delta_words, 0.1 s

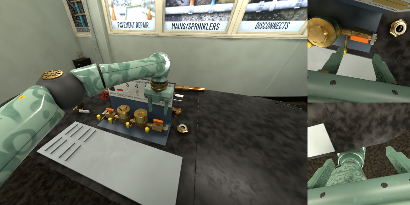R 304 92 94, 1 100 0, 94 0 -35, 110. L 20 330 391, -1 100 0, 95 1 -31, 61. Base. Head 6 36. Camera 500, 0 59 81, 100 0 0

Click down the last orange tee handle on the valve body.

R down 1 away 1 tipaway 0 L left 7 up 34 near 28 tipaway 0 open 1 B500500500
